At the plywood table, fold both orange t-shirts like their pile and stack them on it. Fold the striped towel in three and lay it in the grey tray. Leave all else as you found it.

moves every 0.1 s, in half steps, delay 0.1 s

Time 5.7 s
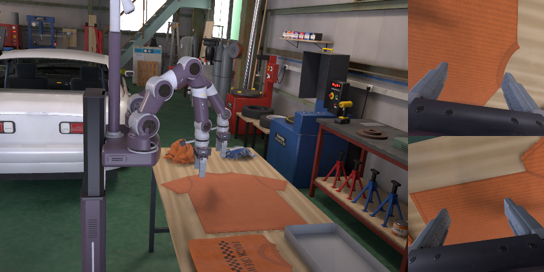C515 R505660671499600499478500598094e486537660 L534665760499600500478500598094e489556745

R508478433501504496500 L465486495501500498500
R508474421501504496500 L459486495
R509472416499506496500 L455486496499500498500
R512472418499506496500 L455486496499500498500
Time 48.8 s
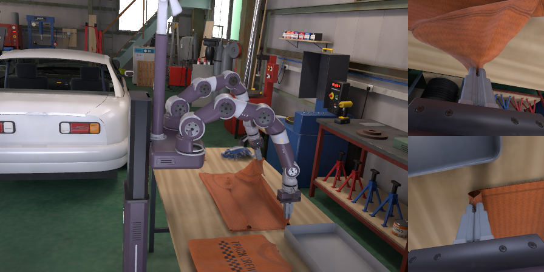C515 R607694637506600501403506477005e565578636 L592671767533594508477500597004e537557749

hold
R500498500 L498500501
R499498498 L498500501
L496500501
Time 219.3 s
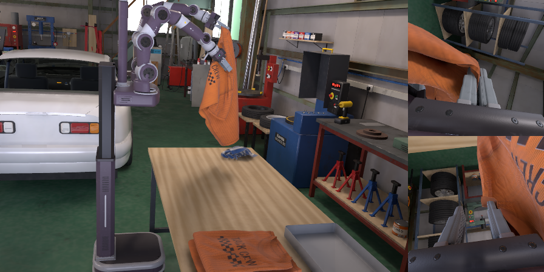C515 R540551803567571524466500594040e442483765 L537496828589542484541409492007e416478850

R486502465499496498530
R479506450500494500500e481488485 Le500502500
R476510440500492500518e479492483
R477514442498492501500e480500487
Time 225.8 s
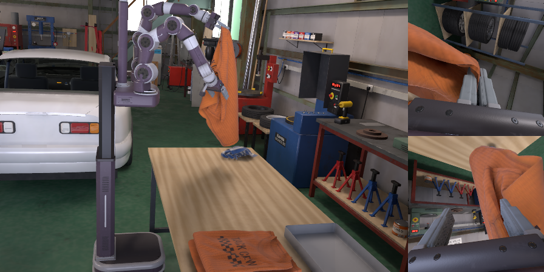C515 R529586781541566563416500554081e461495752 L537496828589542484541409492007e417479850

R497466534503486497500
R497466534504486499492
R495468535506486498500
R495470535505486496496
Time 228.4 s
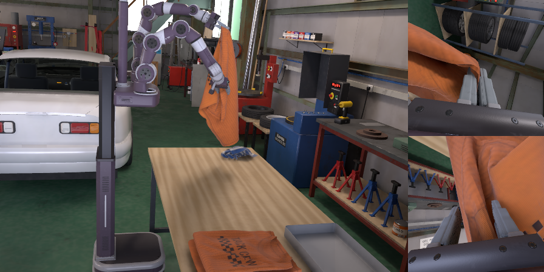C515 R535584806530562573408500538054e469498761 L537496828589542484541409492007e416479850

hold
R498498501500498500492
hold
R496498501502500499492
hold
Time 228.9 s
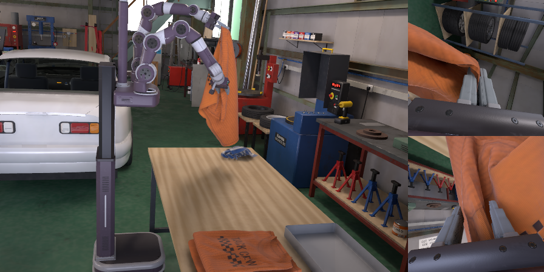C515 R535584806529562573407500537039e470499761 L537496828589542484541409492007e416479850

R496498499500500500492
hold
R498498501500500500492
hold
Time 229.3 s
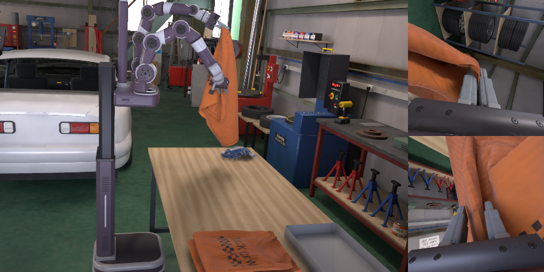C515 R535584806529561573407500537023e470499761 L536496828589542484541409492007e416479850

R498498501499500498492
hold
R496498501500500500493
hold
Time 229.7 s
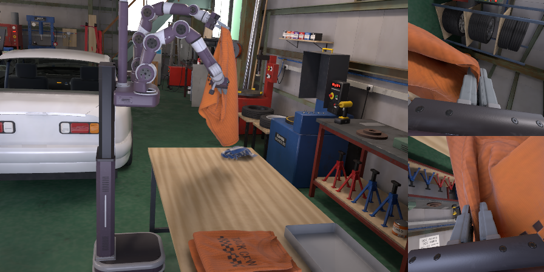C515 R535584806530561573407500537008e470499761 L537496828589542484541409492007e416479850

R496498501500500500497
hold
R498498501500500500497
hold
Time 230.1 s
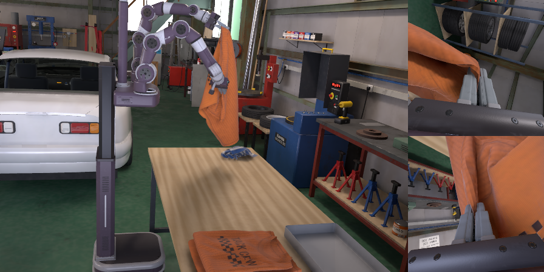C515 R535584806529561573407500537007e470499761 L537496828589542484541409492007e416479850

hold
R496498499
hold
hold
hold
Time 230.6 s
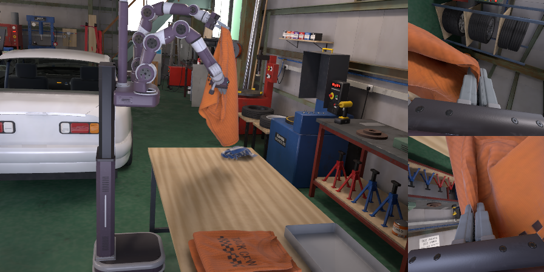C515 R535584806529561573407500537007e470499761 L537496828589542484541409492007e416479850

hold
R502490491493502496500 L491500513500498500500
R505482480487504491500 L487502527499494502500
R507472473482506489500 L481504537499492502500
R509464468477508486500 L479506543501490502500
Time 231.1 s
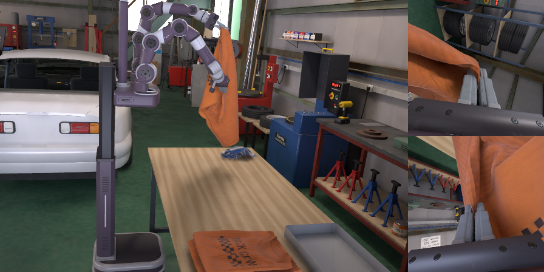C515 R536582803533565569408506539007e467497761 L535497831589543486543410494007e415478850

R509460466475508484500 L480508545501490504500
R508460469473506485500 L480510545501490504500
R509458472473506485500 L482512545501490504500
R509456474475506486500 L482514545501490504500
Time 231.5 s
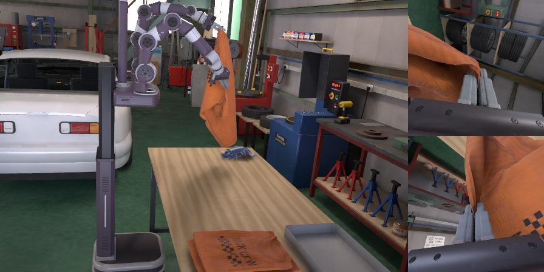C515 R538574796544572553412524541007e459490761 L531499841589545492545411497007e411478851

R506450477475504486500 L482514545499490504500
R502446479475502484500 L482516545500488506500
R503440480475500484500 L482522545500488508500
R501438481473500487500 L479524543500490506500
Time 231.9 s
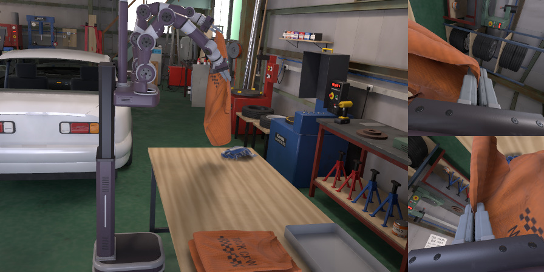C515 R540563791553575538416541536007e450485762 L528503851587549499549413501007e408478851

R501434483473500487500 L481526543500490506500
R502434485473498485500 L481530543500488508500
R500434485473498485500 L481530541502488506500
R498436486473498487500 L483528540502490506500
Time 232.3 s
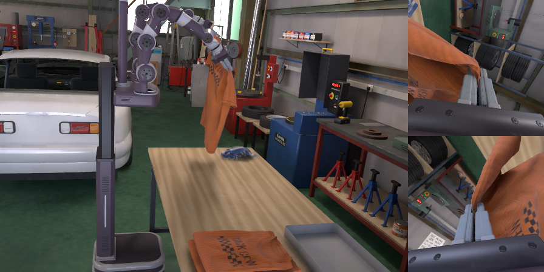C515 R541549787561576523421556526007e442480762 L525509860584553506553415505007e407478851

R497440488475494486500e485498500 L482526539500490508500e500492500
R497444490479488485500e476494497 L482528539498490509500
R496446493481484485500 L482526539498490509500
R494448493483482484500 L481526537498490509500
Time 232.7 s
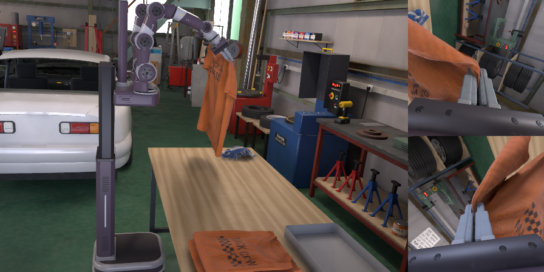C515 R541536785568572515427567510007e436479761 L521516869581558511557419509007e406477851

R490450495483482484500 L483526534498490509500
R488452493483482484500 L483526534500490508500
R490464495486486487500 L485520527500492506500
R493474498491490490500 L489512518499494504500
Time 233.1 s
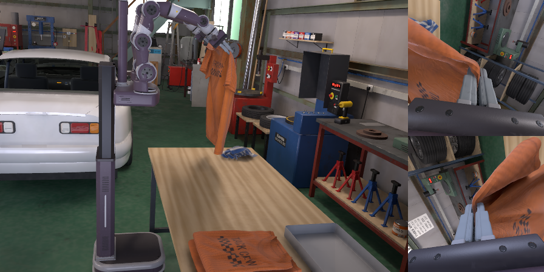C515 R539525784574566515435575491007e430478760 L518522877576563516561422514007e407477852

R496486499494494495500 L492506509
L497502503
hold
hold
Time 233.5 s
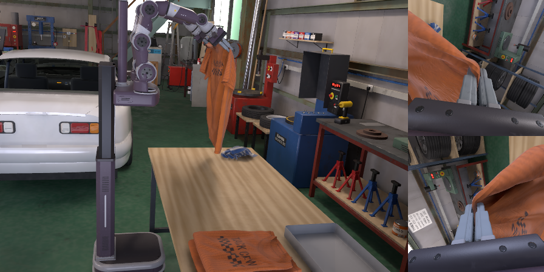C515 R539523783575564516437577486007e428478760 L517523878575564518562423515007e407477852

hold
hold
L498496499
hold
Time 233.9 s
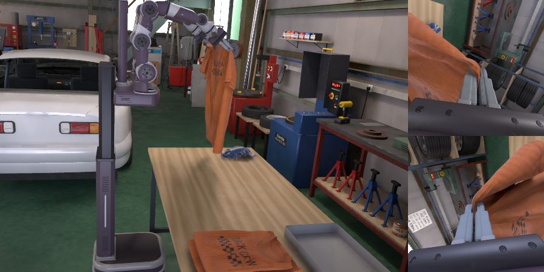C515 R539523783575564516437577486007e428478760 L517523878575564518562423515007e407477852

hold
L498498499
hold
hold
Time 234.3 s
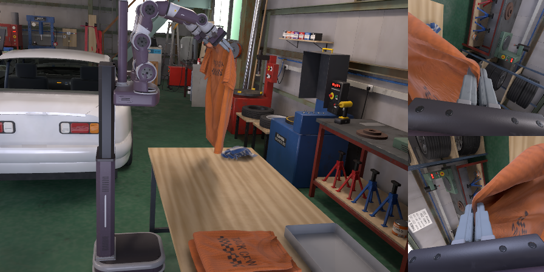C515 R539523783575564516437577486007e428478760 L517523878575564518562423515007e407477852

hold
hold
hold
hold
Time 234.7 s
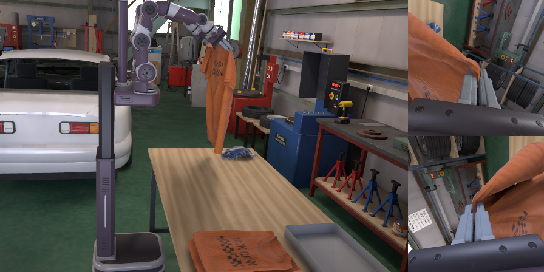C515 R539523783575564516437577486007e428478760 L517523878575564518562423515007e407477852

hold
hold
hold
hold
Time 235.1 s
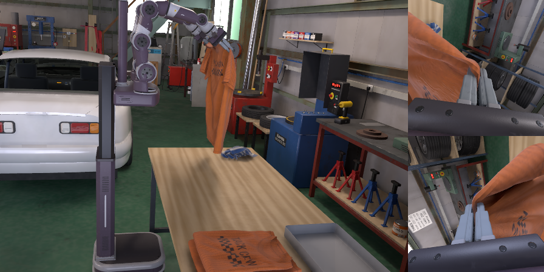C515 R539523783575564516437577486007e428478760 L517523878575564518562423515007e407477852

hold
hold
hold
hold
hold
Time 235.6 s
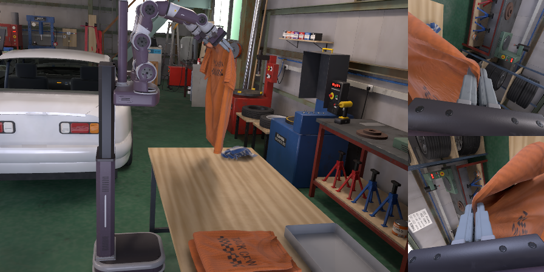C515 R539523783575564516437577486007e428478760 L517523878575564518562423515007e407477852

hold
hold
hold
R493494510504500501500 L507496510504500501500
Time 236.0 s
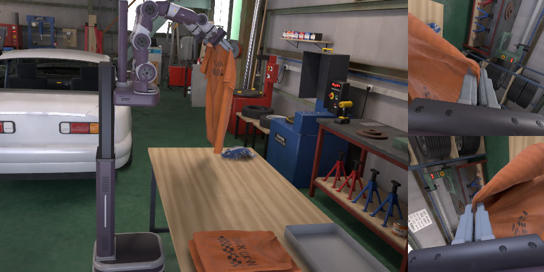C515 R539523783575564516437577486007e428478760 L517523878575564518562423515007e407477852

R490492524511502503500 L515492523511502501500
R487490533516502504500 L523488535515504500500
R484488540518502505500 L527488544518504499500
R482486545520504505500 L528488546518504499500
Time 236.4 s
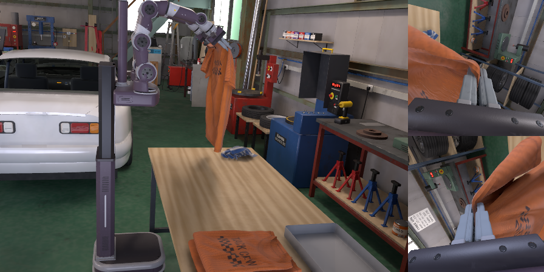C515 R537522788574564519436576493007e428478760 L521522883575563521563423509007e411477853

R482486545520504505500 L528486546518504499500
R481486543520502505500 L527486544518504499500
R481486543521502507500 L527486544520504498500
R481486541521502507500 L529484544520504498500
